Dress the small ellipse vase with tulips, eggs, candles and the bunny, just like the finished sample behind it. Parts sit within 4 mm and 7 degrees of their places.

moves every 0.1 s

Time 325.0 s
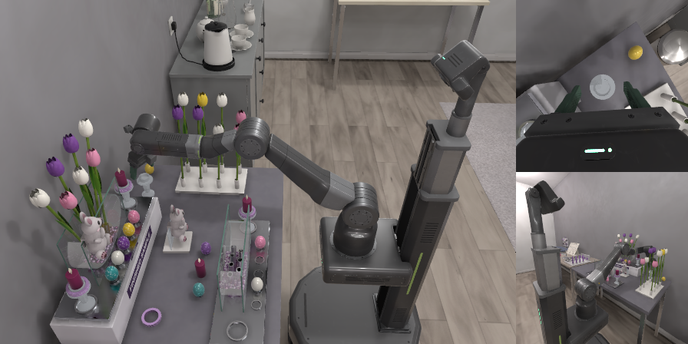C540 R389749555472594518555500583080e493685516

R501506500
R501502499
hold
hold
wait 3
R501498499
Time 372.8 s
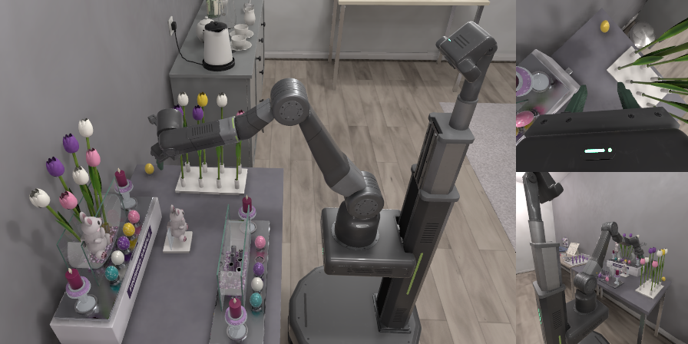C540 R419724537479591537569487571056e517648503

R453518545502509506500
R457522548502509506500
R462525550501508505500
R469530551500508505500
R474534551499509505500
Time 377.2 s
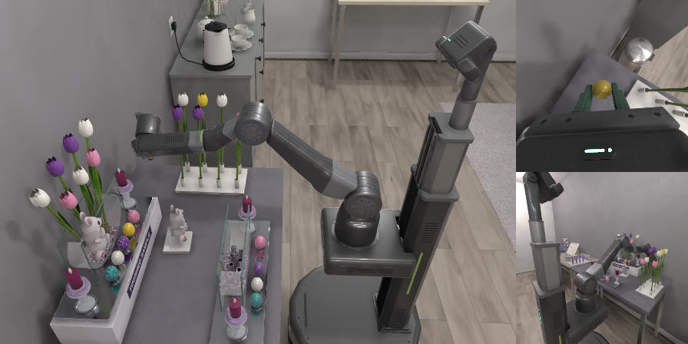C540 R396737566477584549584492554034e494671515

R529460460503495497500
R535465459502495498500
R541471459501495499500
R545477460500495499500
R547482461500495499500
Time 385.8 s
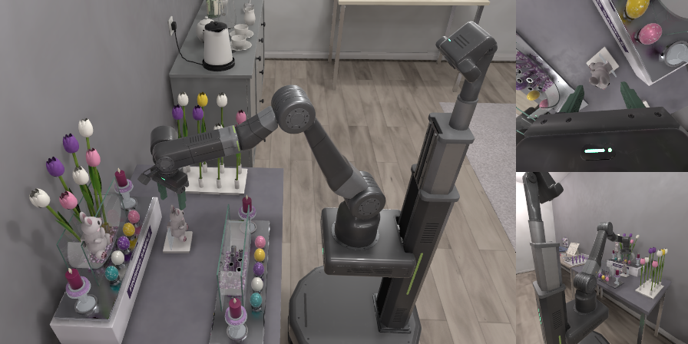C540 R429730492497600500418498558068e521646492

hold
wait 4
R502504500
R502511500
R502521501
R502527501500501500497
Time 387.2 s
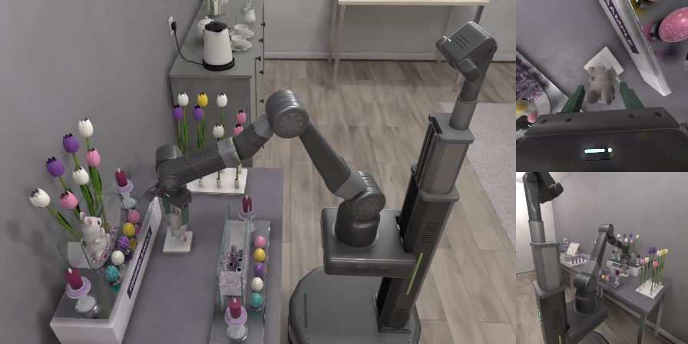C540 R430746492497600500419497559065e516649492

hold
hold
R501499500500500500484
hold
hold
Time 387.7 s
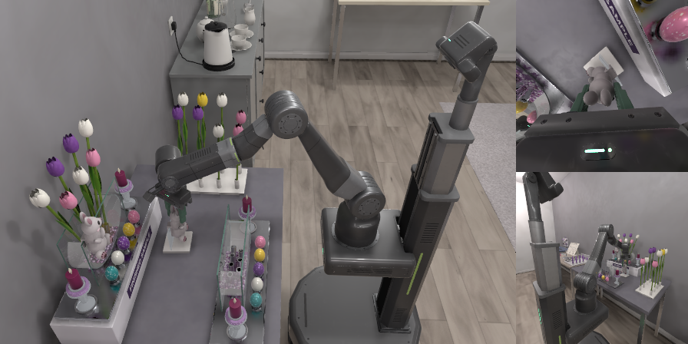C540 R430747492497600500419498559043e516649492

hold
R501493500500500501494
R501485500
R501476500
R501471500
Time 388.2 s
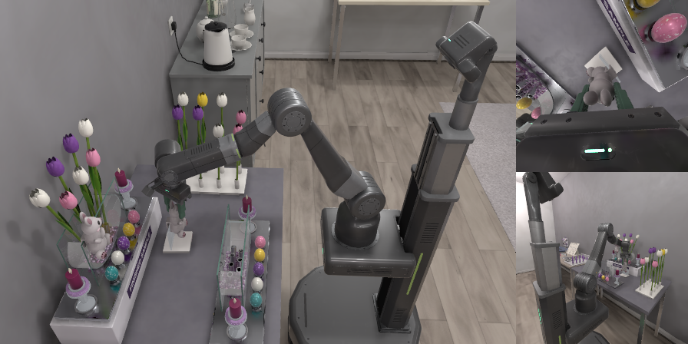C540 R430741492496600500419497559043e518648492

R504466497
R509464492500501499500
R517459483
R525457474
R532457468
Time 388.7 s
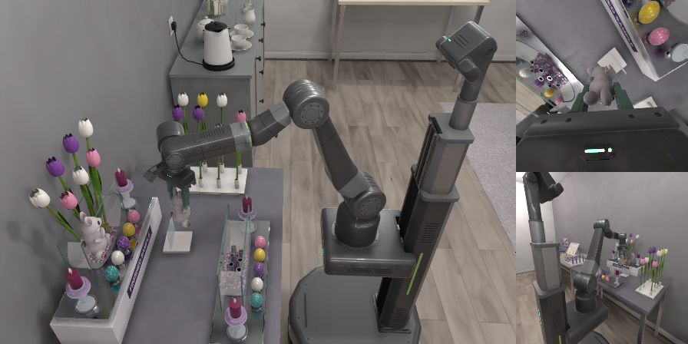C540 R438719483497600500420497559043e529641491

R535461465
R536465463500501499500
R538469462
R540473460500501499500
R542477460
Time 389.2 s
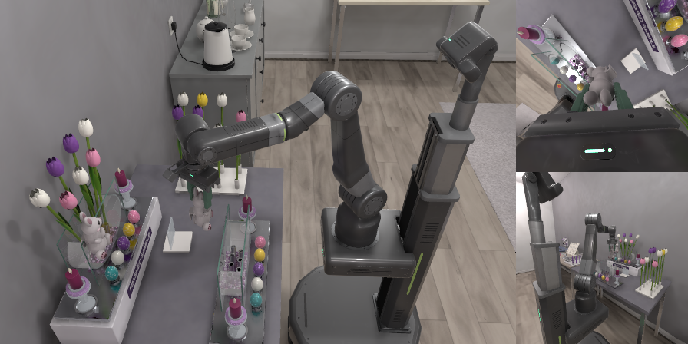C540 R459702462498600501420498560043e547634487

R543481459500501499500
R543485458
R544493457499501499500
R544501458499501499500
R540512461500501499500
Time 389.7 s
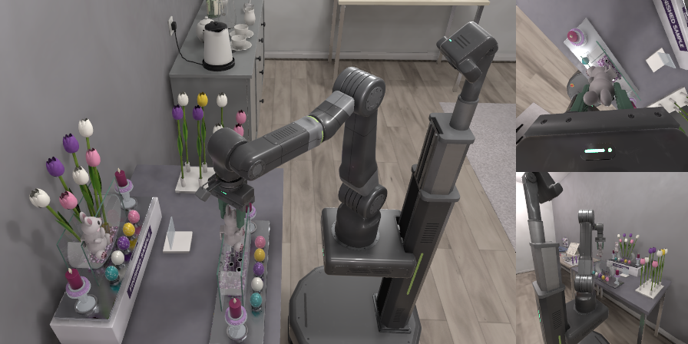C540 R482698439499600501421498562043e560630486

R535521466500501499500
R525527476499501499500
R515527486
R507521494
R502513499
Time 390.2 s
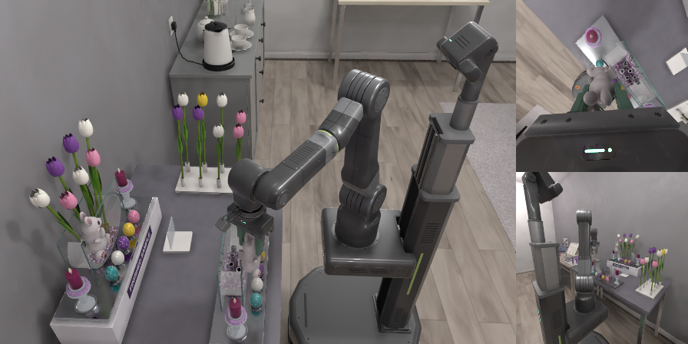C540 R491710429500600500422499563043e563630484

R501506501
hold
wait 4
R500499502
hold
hold
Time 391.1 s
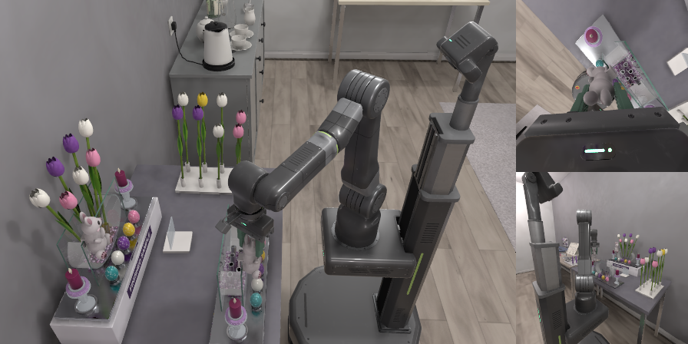C540 R491712429500600500422500563043e563630483

hold
R500503501500501499500
R500506501499501499500
R500508501
R501509502
R500514501
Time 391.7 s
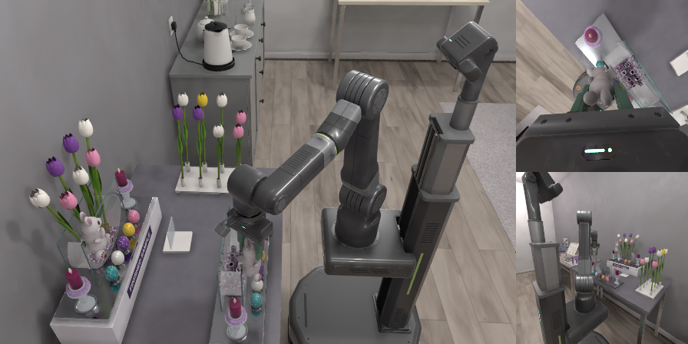C540 R491715429501600499423501563043e562630483

R500517501
R500515501
R500510501500500500519
hold
hold
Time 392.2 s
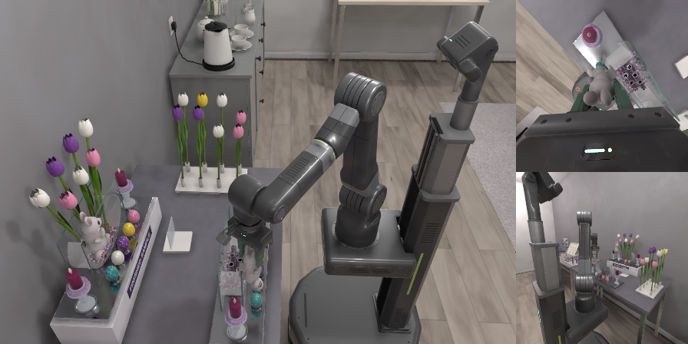C540 R491722429501600499423501563043e560631481

hold
R501500501
hold
hold
hold
R500492501
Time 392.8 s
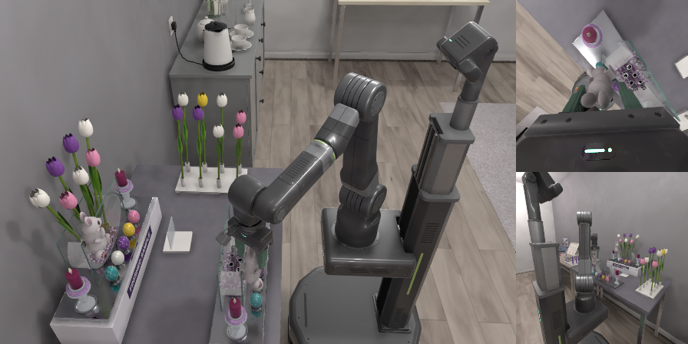C540 R491722429501600499423501563062e560631481

R500484501
R501476501
R501471501
R500469502500501501500
R500468505500502501500
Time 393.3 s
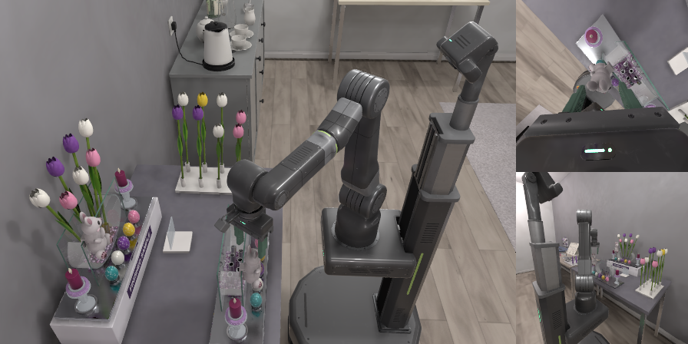C540 R491709429500600499423500564062e563630484

R499464516500505501500
R497461530499507502500
R496462544499507503500
R495467553500507503497
R495473558500507503500
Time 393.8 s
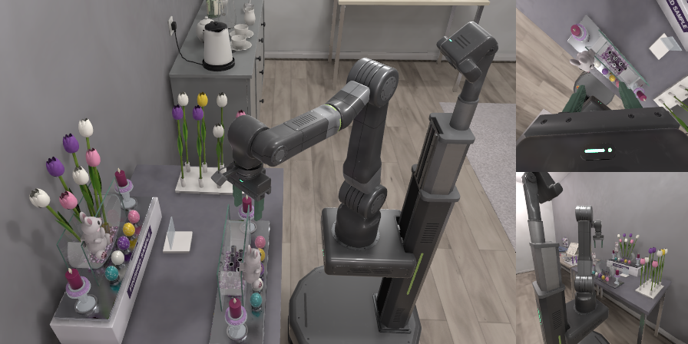C540 R489690447496600499431498572062e571627495

R495478561500507503500
R495481562500508502500
R494485563499509502500
R494488563499509503500
R495491564500509503500
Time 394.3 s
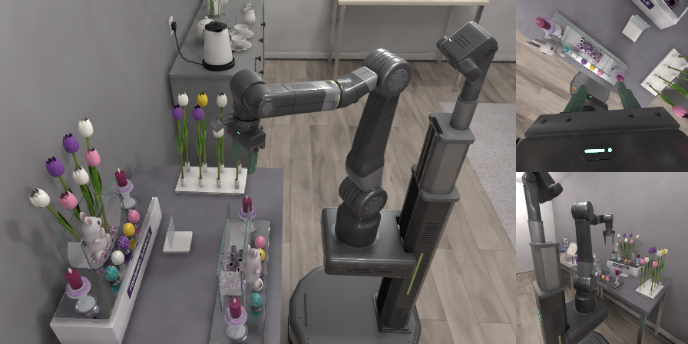C540 R487680480491600497443497582059e582627504

R495493564500510503497
R494495564499510502500
R494497564499510502500
R493500564499510503500
R493503565499510503500
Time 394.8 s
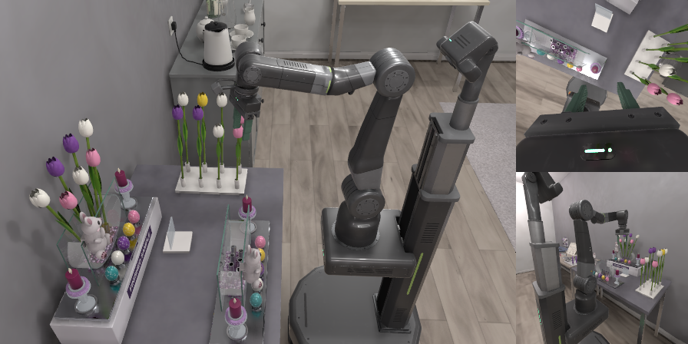C540 R484678515485599496459497591056e584627504

R493507564499509503500
R493513563499508503500
R493518561498508504500
R493524557498507504500
R494528550498507503500
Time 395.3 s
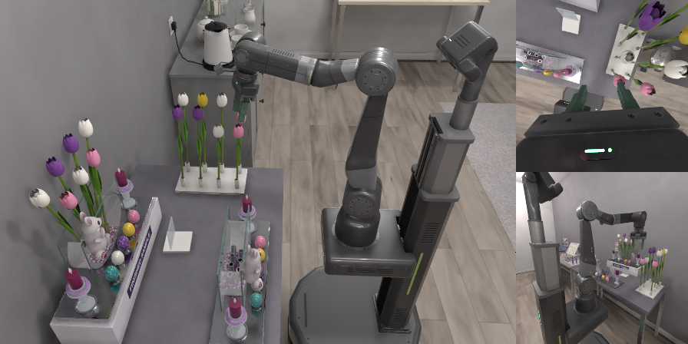C540 R481685548478598495473499596056e574627506

R495531536499506502500
R496531522499505502500
R498524510500503502500
R499515503500502501500
R500507499
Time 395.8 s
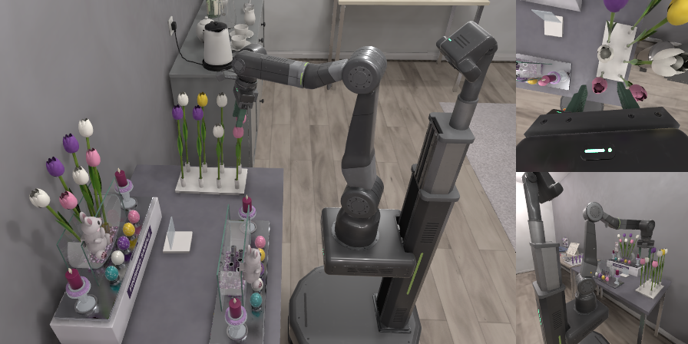C540 R479699559475597495481501598056e569628510

R500502499
hold
hold
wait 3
R500500498
hold
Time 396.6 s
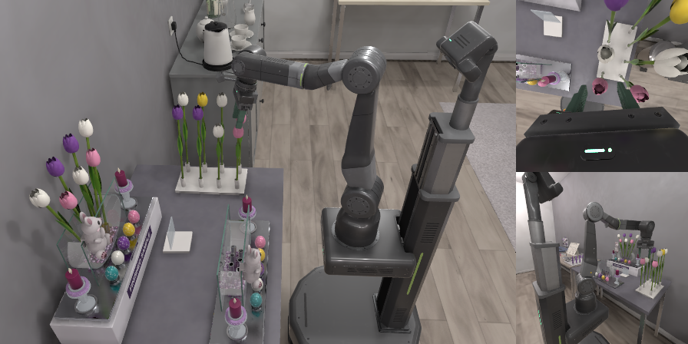C540 R479700559475597495481501598056e568628510

hold
hold
R503505496501500501500
R504511494502500501500
R502518495502500501500
R500524498501500501497
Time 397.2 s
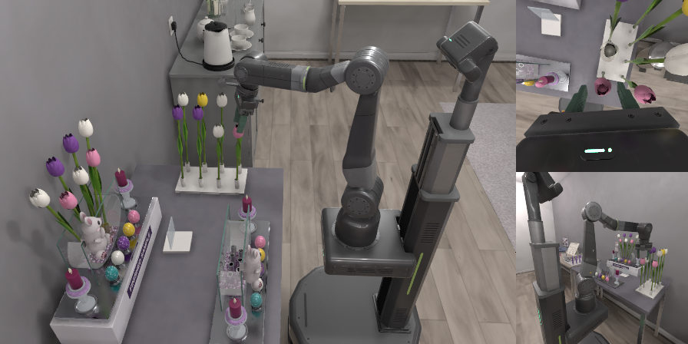C540 R480703557474597496481499598056e570627509

R500521499
R500514500
R500506500500500500496
hold
hold
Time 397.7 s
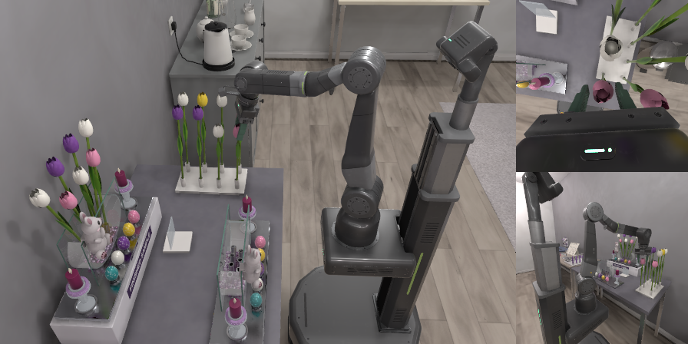C540 R479711557474596497481498598049e568628509

R500499499500500500497
hold
R501500499500500500497
hold
R501499500500500500497
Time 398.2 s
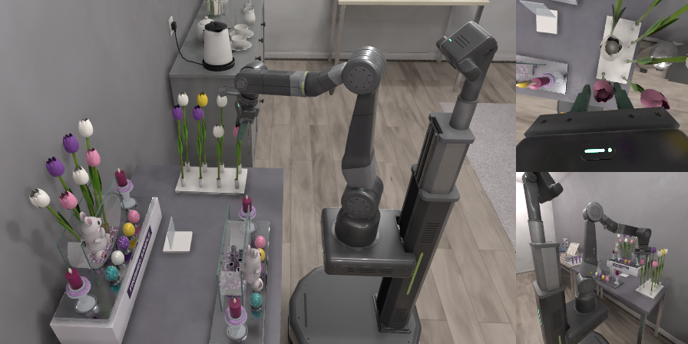C540 R479711557474596497481498598043e568628509

R500499500
R500500500500500500497
hold
R501500499500500500497
hold
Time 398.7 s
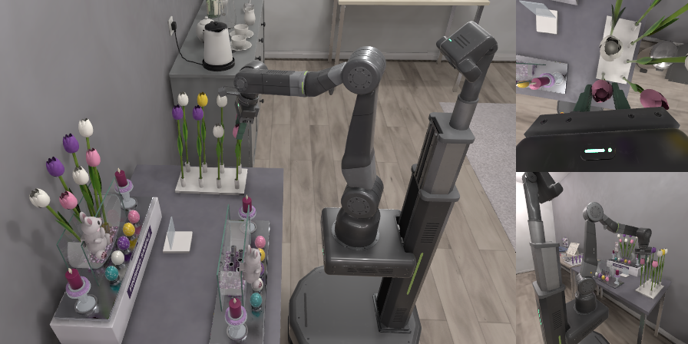C540 R479711557474596497481498598035e568628509

R501499499500500500497
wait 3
R501492499
R501484499
R502475499
R502470499
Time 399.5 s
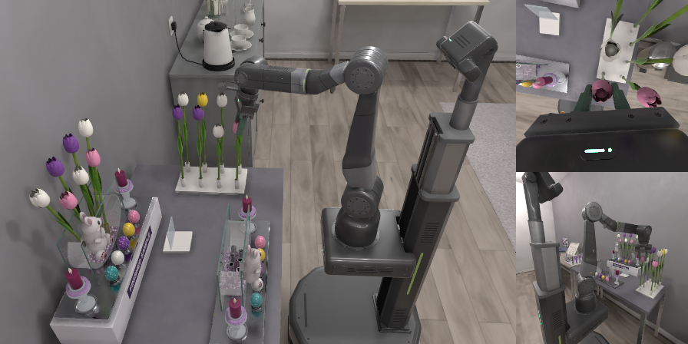C540 R479707557474596497481498598035e570627509

R503466497501500500500
R503463492
R502459477502500499500
R501457462
R501460450501499500500
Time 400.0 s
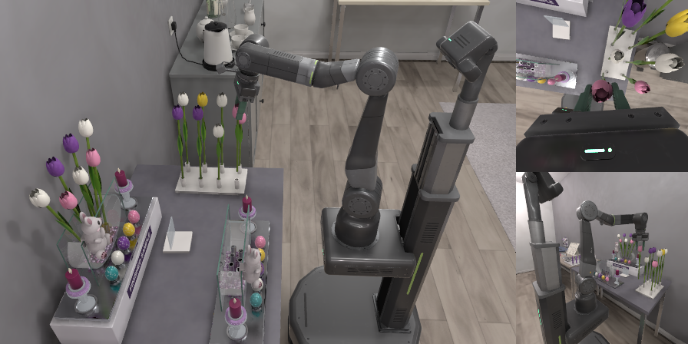C540 R480684548475597499481496598035e577627505

R500465445501499501500
R500469443
R500472442
R499475441500500500500
R498476439501500500500
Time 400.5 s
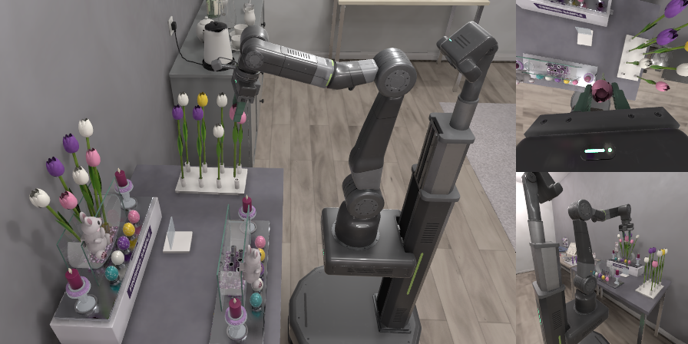C540 R480667517474597501481494598035e586627504

R498478438501500501500
R498480438
R498482438501499500500
R497483437501499500500
R497486437501500500500
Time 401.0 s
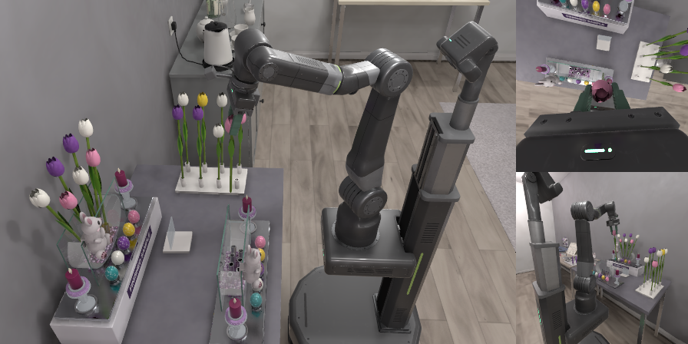C540 R479657487473596504481491598035e580627503

R498489436502500500500
R498494435502500500500
R499499436503500499500
R499507437504500497500
R500514439504500496500
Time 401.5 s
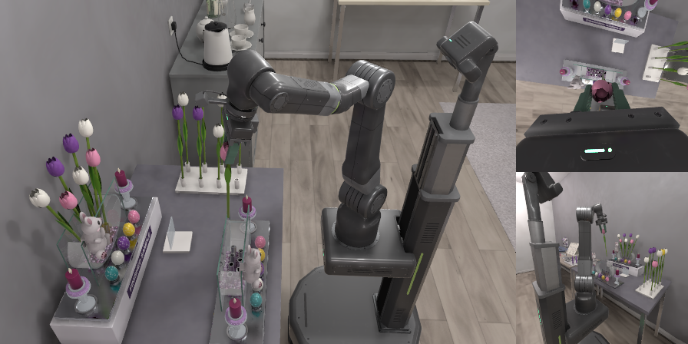C540 R478654449475596510481485597035e566629489

R501523444505500496500
R502529453505500496500
R502533470504500497500
R501532487502500498500
R501524499501500499500
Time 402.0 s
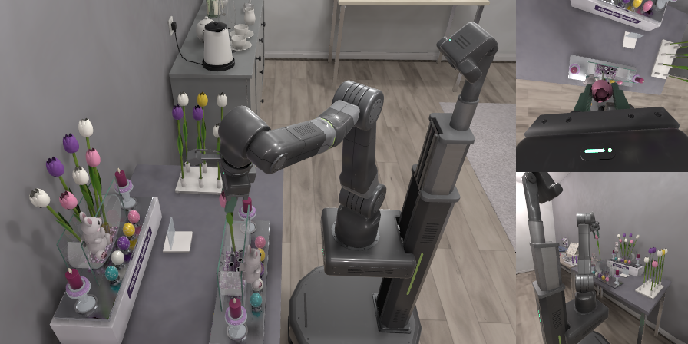C540 R479669427481596518480478596035e558633475

R501515503
R501506503
hold
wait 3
R501499502
R501499503
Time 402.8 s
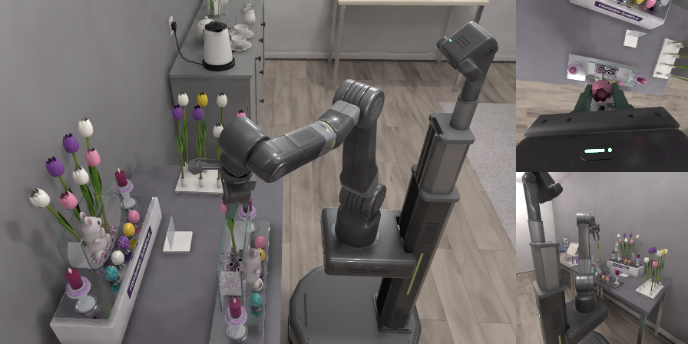C540 R479673428481596519480478595035e559633476

hold
hold
hold
R501507502
R501516505
R502526508499500500500
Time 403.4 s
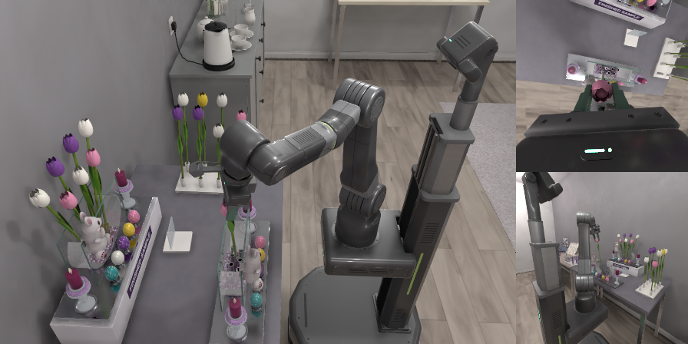C540 R479677429481596519480478595035e559632477

R503533509
R502533509
R502528507
R501520506499500500500
R501514505
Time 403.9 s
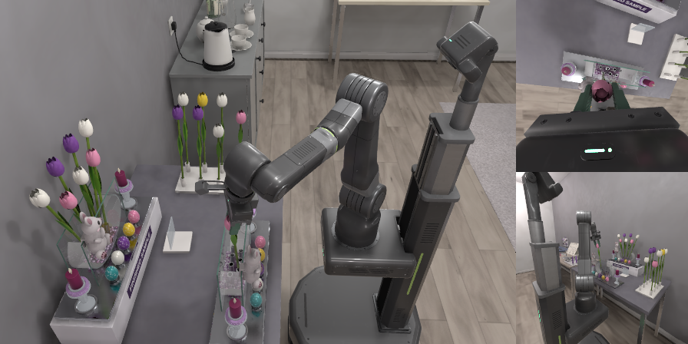C540 R480692432481597518480478596035e562631481

R501512505
R501514504
R501519505
R501523507
R501519506
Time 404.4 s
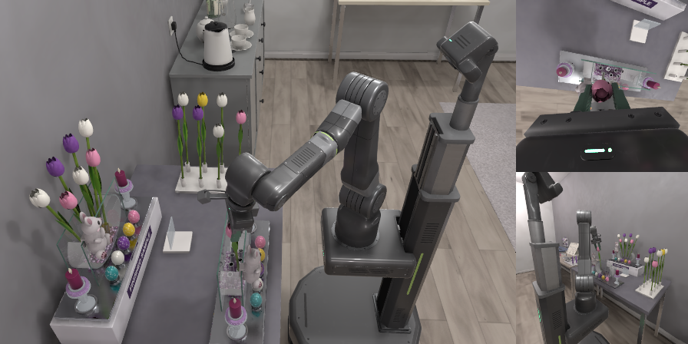C540 R480701434481597517480479596035e562631481

R500513504500500500516
R500507502
R501502502
hold
hold
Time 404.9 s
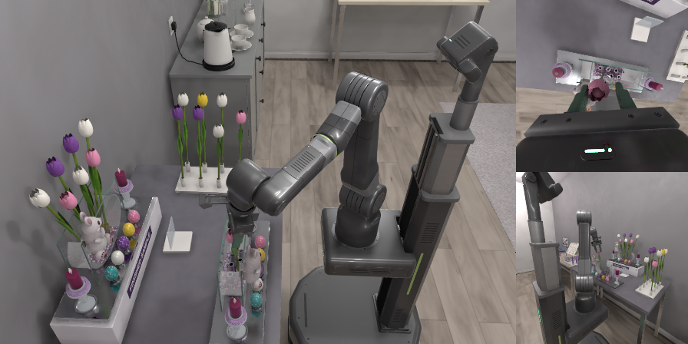C540 R480706436481597518480479596051e562631481

hold
hold
hold
R501492499
R501484498
R502477497
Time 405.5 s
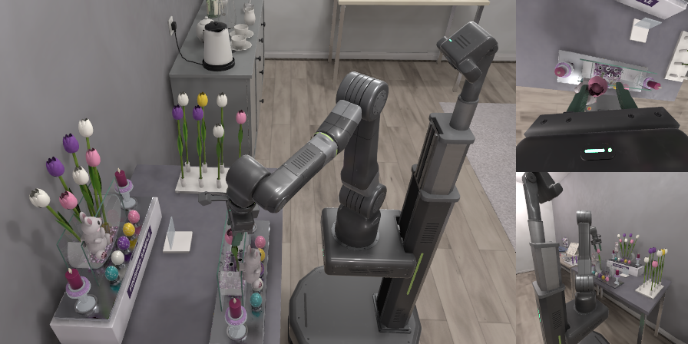C540 R480702435482597518480479596051e562631482

R502472497
R499466504499500501500
R495462514498500502500
R489459530497500503500
R483461542497500502500
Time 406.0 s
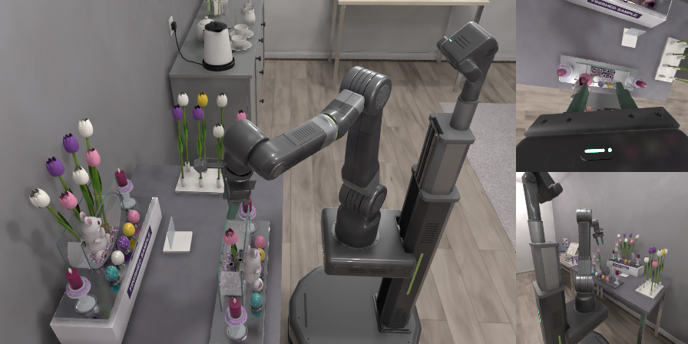C540 R477682443479597514481481596051e564629486

R480466550498500502500
R478471553498500502503
R478475556498500503500
R477479557498500503500
R477482557498500503500
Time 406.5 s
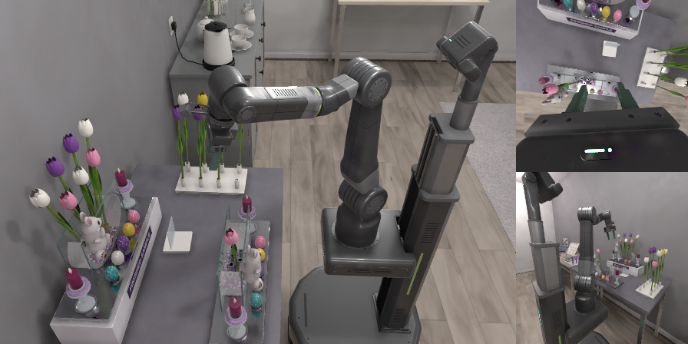C540 R465668472475596510481485597054e566628495

R477485558497500504500
R477488559497500504500
R477490559497500504500
R476492558497500504500
R476494559497500504500
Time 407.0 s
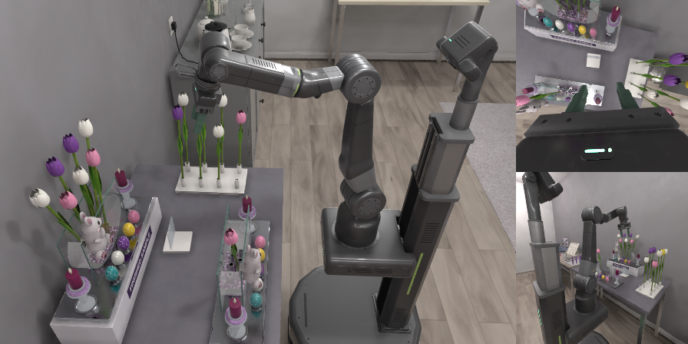C540 R452663504468595503482491598054e561629500

R475496559497500504500
R476498559497500504500
R476501559497500503500
R476504558497500503500
R476509557498500503500
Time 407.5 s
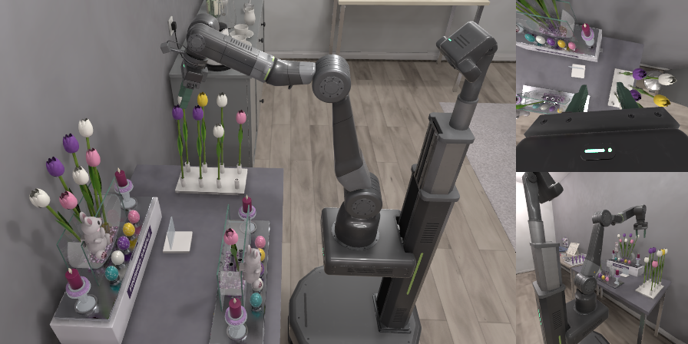C540 R440663533463593497481495598054e547632508

R477513556498500503500
R478520552498500502500
R480525546498500502500
R485528533499500502500
R492527520499500502500
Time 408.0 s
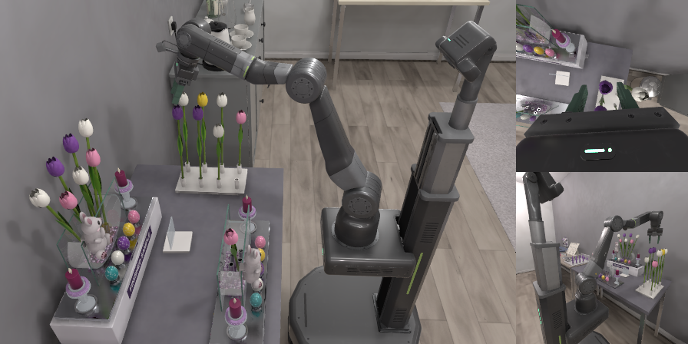C540 R428676561460591493481499598054e532640520

R497521508
R499514501
R500506499
hold
hold
hold
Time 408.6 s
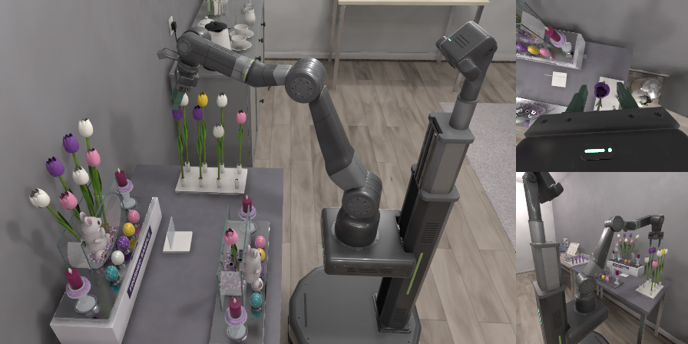C540 R427682562459591493481499598054e532640521

R502499499500500501500
R502500499
R503505499500500501500
R503512498500500501500
R503519498
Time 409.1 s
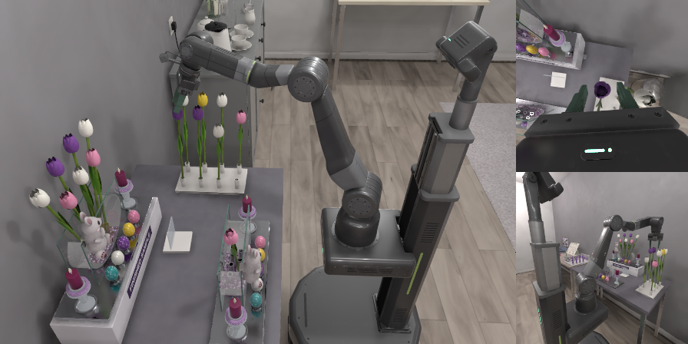C540 R428686562457590493481499598054e534639520

R501523499500500501497
R500519499
R501512499
R501505499
hold
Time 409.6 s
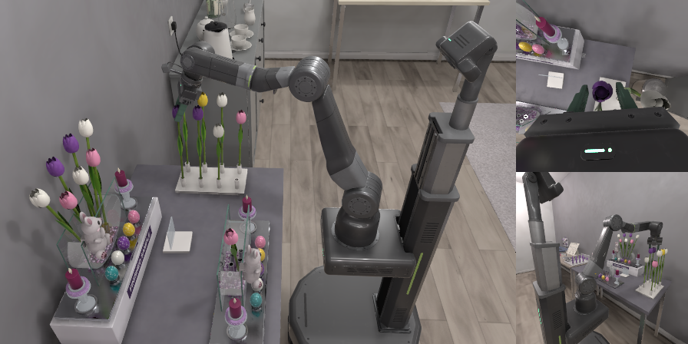C540 R427693562457590493481499598051e534639520

hold
R501499499500500500497
hold
R501499499500500500497
hold
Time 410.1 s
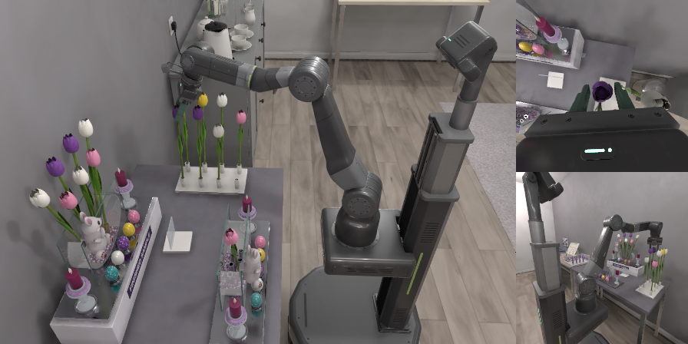C540 R427693562457590493481499598045e534639520

R501499500500500500497
hold
R501499499500500500497
hold
R501499499500500500497
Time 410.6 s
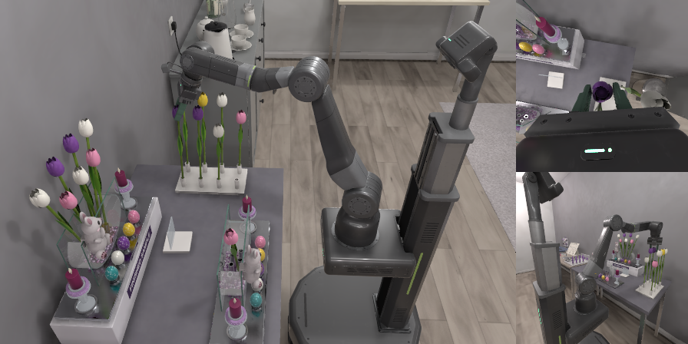C540 R427693562457590493481499598036e534639520

hold
R502499500500500500497
hold
R501499499500500500497
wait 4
R502499498
hold
hold
R502492498
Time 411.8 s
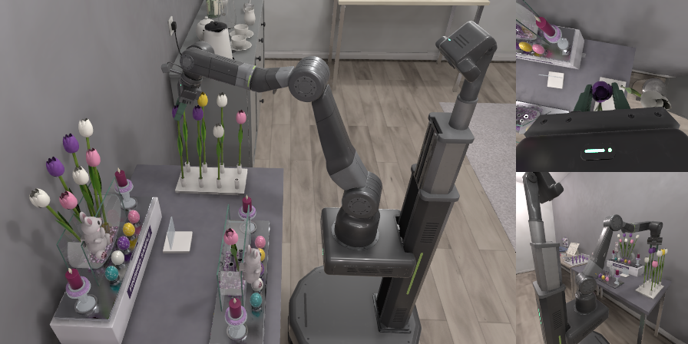C540 R427693561457590493481499598035e534639520

R503484498
R504474499
R503470499
R504467497
R507465492
